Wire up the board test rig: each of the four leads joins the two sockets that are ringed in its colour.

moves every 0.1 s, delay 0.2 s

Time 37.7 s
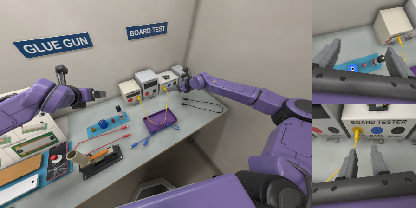C548 R535616393445565552569500573030e618569297 L427583341492567574599500511094e373559241 E487548

R559513482501483502500
R551517484501484502500
R534521489501487501500
R517521494501490501500
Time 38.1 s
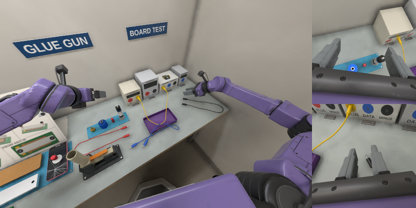C547 R555620387435564542555500584030e624573288 L427582341492567574599500511094e373559241 E487548

R506516498
hold
R500504500
hold
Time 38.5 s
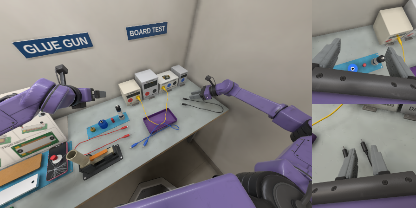C548 R561626385431563536545500589030e625574288 L427583340492567574599500511094e373558241 E487548

hold
hold
R494504503
R487508507500499500500
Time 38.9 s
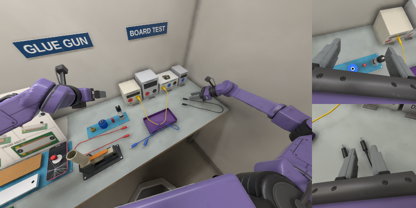C548 R561626385430563535545500589030e624574288 L427583340492567574599500511094e373558241 E487548

R482513509
R480516510
R483516508
R488515506
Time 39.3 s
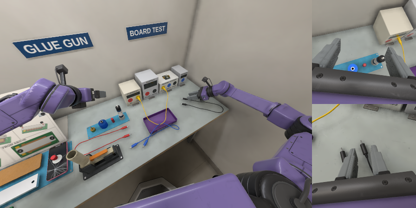C548 R557630388430563534544500590030e622574292 L427583340492567574599500511094e373558241 E487548

R493512503
R497508502
hold
hold
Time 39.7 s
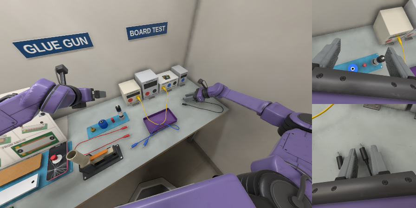C548 R553634389430563535544500590030e620575295 L427582340492567574599500511094e373558241 E487548

hold
R500500500500500500470
hold
hold
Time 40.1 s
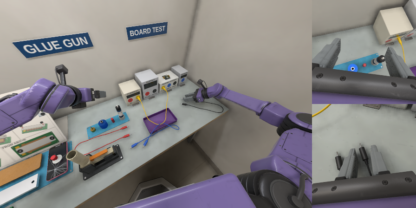C548 R553634389430563535544500590022e620575295 L427583341492567574599500511094e373558241 E487548

hold
hold
hold
R500490501500503500500
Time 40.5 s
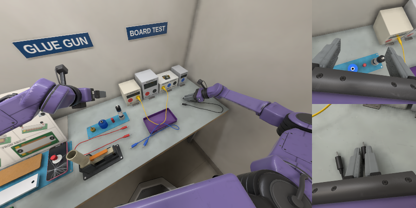C548 R553634389430563535544500590011e620575295 L427583341492567574599500511094e373559241 E487548

R499479504500506500500
R496466510500512500500
R493461516500516500500
R490467524500520500500
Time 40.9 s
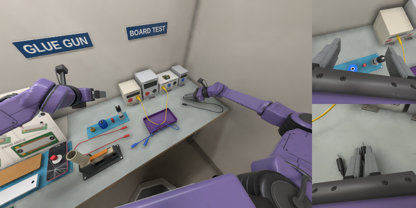C548 R553629391432563538549500587011e621574294 L427583340492567574599500511094e373558241 E487548

R487477529500522500500
R484487533500523500500e486490518
R484493534500522500500e482490522
R484500533500520500500
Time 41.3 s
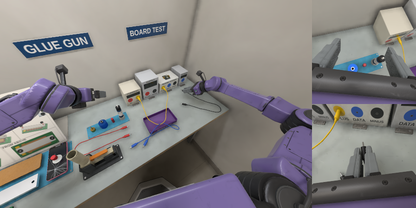C547 R549621399443563552567500574011e618570297 L427582340492567574599500511094e373558241 E487548

R484504532501517500500
R486509527501514500500
R489510523501510500500
R493508515
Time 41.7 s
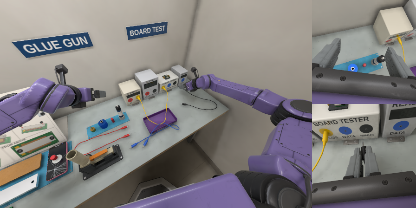C548 R544621409454563563581500559011e611567304 L427582340492567574599500511094e373558241 E487548

R496505507500503500500
hold
hold
hold
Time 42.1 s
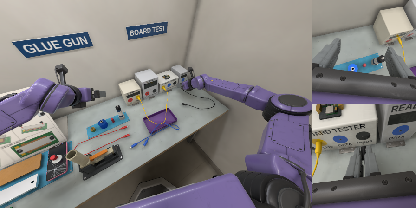C548 R542623412458563565584500555011e608566308 L427582340492567574599500511094e373558241 E487548

R500500500
R500500501
R499499504500502500500
R497499507500504500500
R495499509
R494500510
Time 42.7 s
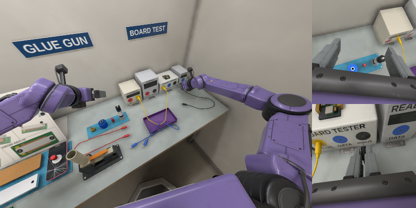C547 R542623413458563566584500554011e607566308 L427582341492567574599500511094e373558241 E487548

R493500511
R493500511
R493499512
R492499512
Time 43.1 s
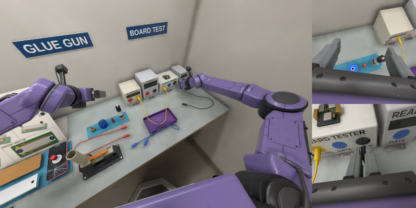C547 R540623416460563567586500552011e604566311 L427582340492567574599500511094e373558241 E487548

R492499513
R491499513
R492500512
hold
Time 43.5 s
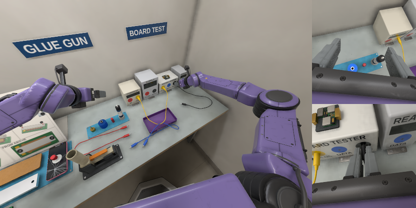C547 R538623419460564566586500552011e600566314 L427582341492567574599500511094e373558242 E487548

R495500506
R498500503
R499500500 L498502502
R501500498
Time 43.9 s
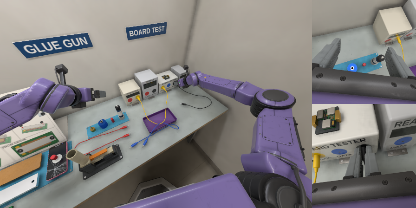C547 R538623420460564566586500552011e600566314 L427582341492567574599500511094e372558242 E487548

R501500498
R501500498 L500500501
hold
R501500498
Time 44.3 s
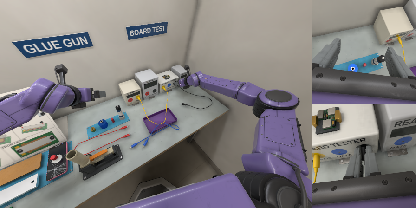C548 R539623419460563567586500551011e602566312 L427582340492567574599500511094e373558241 E487548

L501500500
hold
R501500498500500500519
hold
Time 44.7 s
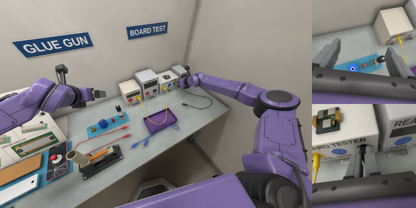C548 R539623419460563567586500552011e602566312 L428582341492567574599500511094e373558241 E487548

R501499499 L500499499
R499499501 L499499499
hold
L499500500
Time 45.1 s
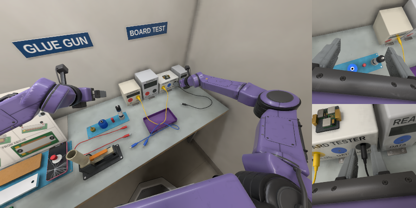C547 R539623419460563567586500552030e602566312 L428582341492567574599500511094e373558241 E487548

hold
R500500500
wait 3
R502492495500498500500
R506484488500495500500
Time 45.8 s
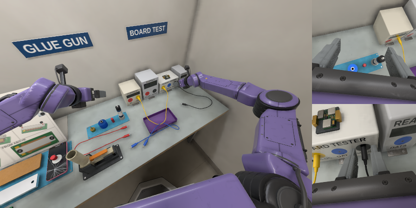C548 R539623419460563567586500552030e602566312 L427582341492567574599500511094e373558241 E487548

R512475475499489500500
R517473462499484500500
R521480451499480500500
R524492443499478500500
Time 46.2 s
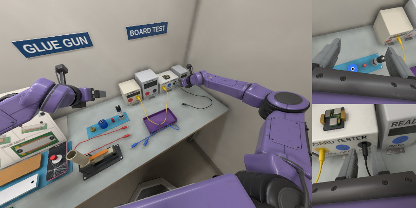C548 R542617413455563563581500559030e608566307 L427582341492567574599500511094e373558241 E487548

R525501439500476500500
R526507437500476500500
R527509436500476500500
R526511437499476500500
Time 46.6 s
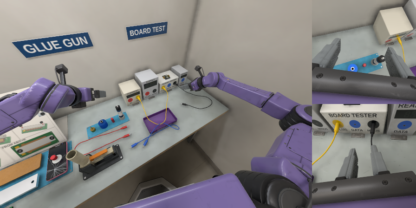C548 R550616395441564550564500576030e621570293 L427582341492567574599500511094e373558241 E487548

R523515442499477500500
R517518452499479500500
R510521467499483500500
R503521481499487500500
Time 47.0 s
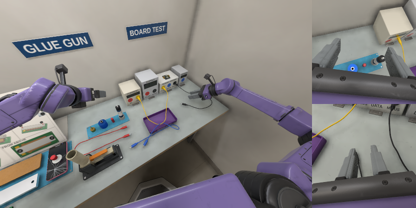C547 R558620376431564534544500590030e628574281 L427582341492567574599500511094e373558241 E487548

R500516492
R499509497
hold
R500501499
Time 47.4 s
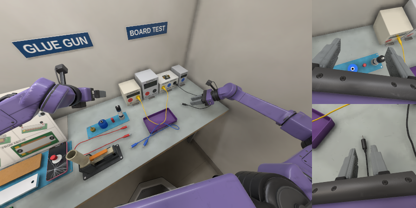C548 R559626372428564526534500594030e628574280 L427582341492567574599500511094e373558241 E487548

hold
hold
R493504503500499500500
R485508506
R478512508500498500500
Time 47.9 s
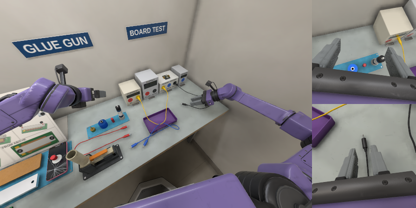C547 R559626372428564525534500594030e628574281 L427582341492567574599500511094e373558241 E487548

R476515509
R479517508
R485516505500499500500
R492512503
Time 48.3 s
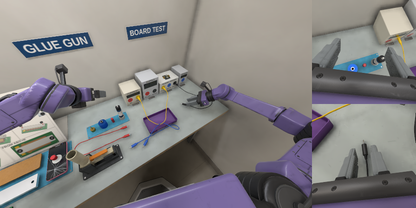C548 R552631374427564524532501595030e625574287 L427582341492567574599500511094e373558241 E487548

R497508501
hold
hold
hold
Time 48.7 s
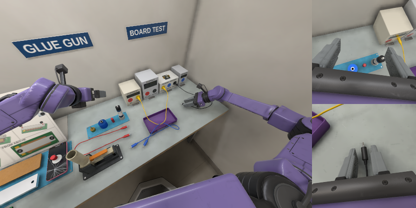C548 R550634375427564524531500595030e624574289 L427582341492567574599500511094e373558241 E487548

R500500500500500500470
hold
hold
hold
hold
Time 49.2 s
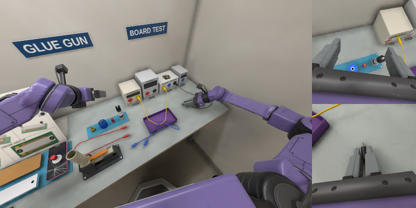C548 R550634375427564524531500595011e624574289 L427582341492567574599500511094e373558241 E487548

hold
R497489501501503500500
R493478503501506500500
R483466505500512499500
R471462507500517499500
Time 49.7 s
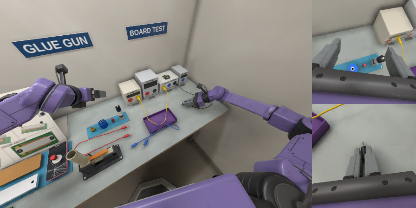C548 R549632375428564526534500594011e624573288 L427582341492567574599500511094e373558241 E487548

R457468510500522499500
R445478511500524500500
R437488512500525501500e478483532
R433492511501524501500e468483541
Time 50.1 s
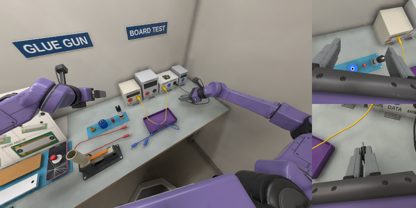C547 R538622378436566540552499585011e623570291 L427582341492567574599500511094e373558241 E487548

R432495511501524502500e462483544
R435496511501523502500e456486545
R443500514501521502500e453493543
R454504518501519501500
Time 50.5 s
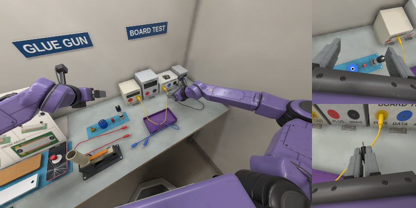C547 R517620381448566555572500569011e612565304 L427582341492567574599500511094e373558241 E487548

R467509519501515501500
R479511518501511501500
R489509513500507501500
hold
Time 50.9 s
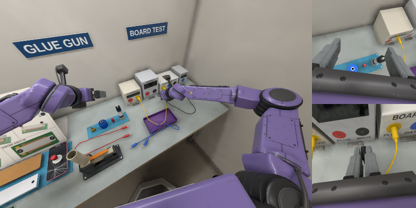C548 R504622387458565564583500555011e599565314 L427583341492567574599500511094e373558241 E487548

R499502503
hold
hold
R498500503
R496500507
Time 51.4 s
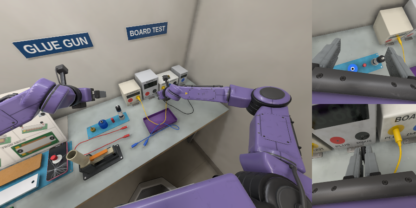C547 R503623389460564565585500553011e597565315 L427583341492567574599500511094e373558241 E487548

R494500509
R494500511
R494500511
R494500512
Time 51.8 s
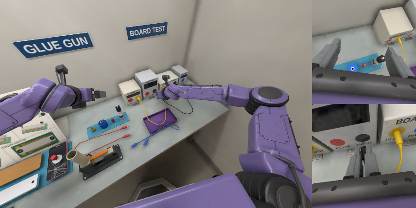C548 R502624391460565565585500553011e594565316 L427583341492567574599500511094e373558241 E487548

R494500512
R493499513
R493499514
R493499515
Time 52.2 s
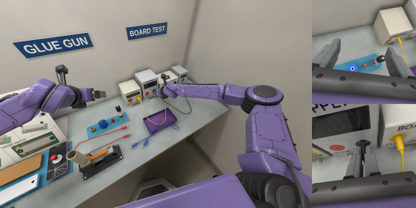C547 R500624394460565564585501553011e591565318 L427582341492567574599500511094e373558242 E487548

R493499515
R493500513
R496500507 L498502502
R499500502
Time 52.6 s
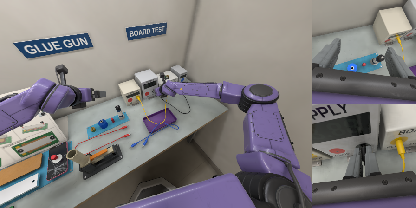C547 R498624396460566564585501553011e589565320 L427582341492567574599500511094e372559242 E487548

R500500498
R502500496502500500500 L499501502
L500500501
R501500496
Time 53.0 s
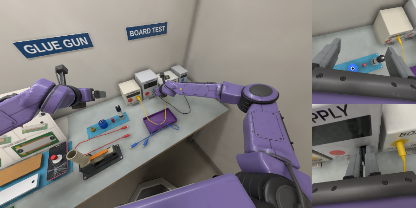C548 R499624395460565565585500552011e590565318 L427583340492567574599500511094e373559241 E487548

hold
R502500496 L501499499
hold
hold
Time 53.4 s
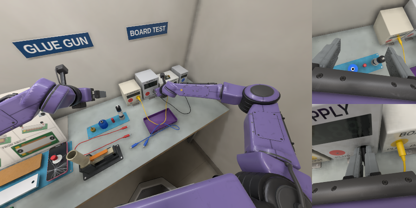C548 R499624395460564566585499552011e591565318 L427583340492567574599500511094e373558241 E487548

R502500497499500500519 L501499499
R501500498
L500499499
R499499500
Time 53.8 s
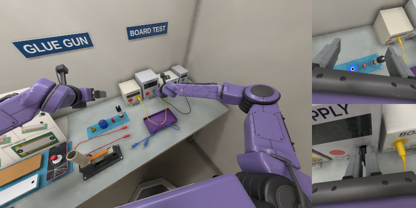C548 R499624395460565565585500552030e591565318 L428583341492567574599500511094e373558241 E487548

hold
hold
hold
hold
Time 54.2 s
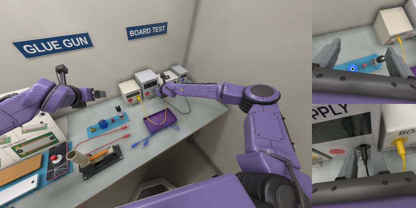C548 R499624395460565565585500552030e591565318 L427583341492567574599500511094e373558241 E487548

hold
hold
R503491494500497500500
R505482487500494500500
R507473477500488500500
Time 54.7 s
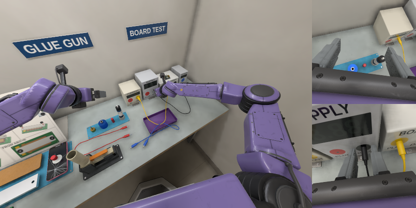C548 R499623394460565565585500553030e591565318 L427583341492567574599500511094e373558241 E487548

R507471469500482500500
R503478466500478500500
R498488466500476500500
R493497467500475500500
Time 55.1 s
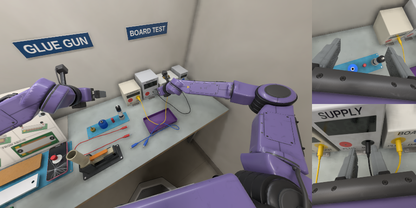C547 R501615386450565558575500566030e599561313 L427582341492567574599500511094e373558241 E487548

R491501468499475500500
R491502468499475500500
R492502468500475500500
R492503467500475500500
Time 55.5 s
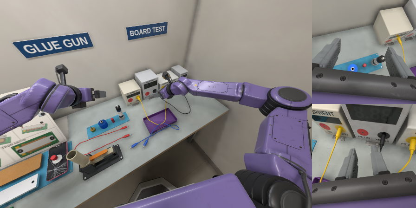C548 R499614376437565542555500584030e604562310 L427583341492567574599500511094e373558241 E487548

R492503467500475500500
R493503467500475500500
R493503467500474500500
R493503467500474500500
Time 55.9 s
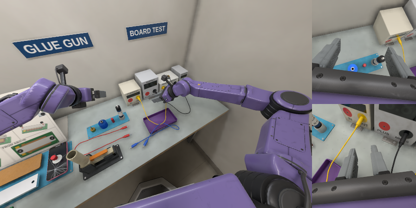C548 R497616365428566523531500595030e606565309 L427582341492567574599500511094e373558241 E487548

R493502467500474501500
R494502467500475501500
R494502466500475501500
R495502467500475500500
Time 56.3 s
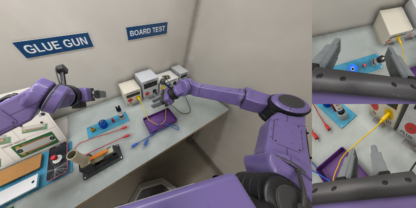C548 R495616355425566503503500600030e607568309 L427582341492567574599500511094e373558241 E487548

R495503467500475500500
R495503467500475500500
R496504467500475500500
R496503467500475500500
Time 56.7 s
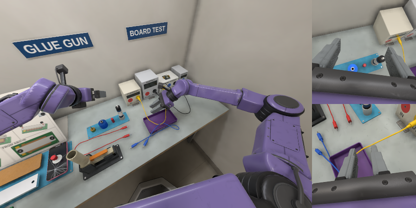C548 R494617344427566482476500597030e605570310 L427582341492567574599500511094e373558241 E487548

R497503467500475500500
R497503468500475499500
R497503468500475499500
R497503468500475500500
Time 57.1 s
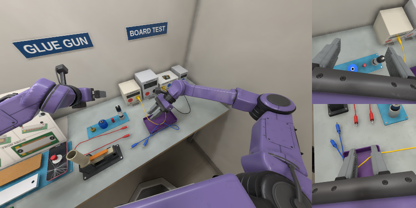C547 R493618334434566463451499587030e601571313 L427582341492567574599500511094e373558241 E487548

R497503468500475500500
R498503468500475500500
R498504469500475500500
R498507471500476500500
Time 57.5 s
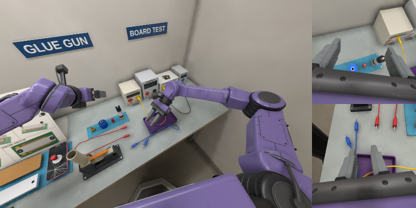C548 R492619324447566447429499570030e595570316 L427582341492567574599500511094e373558241 E487548

R498511473500478499500
R499516479500483499500
R499519486500487500500
R499515492
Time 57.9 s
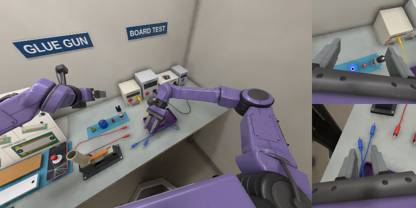C548 R491623315462566436414500550030e589571320 L427582341492567574599500511094e373558241 E487548

R499509496
hold
hold
hold
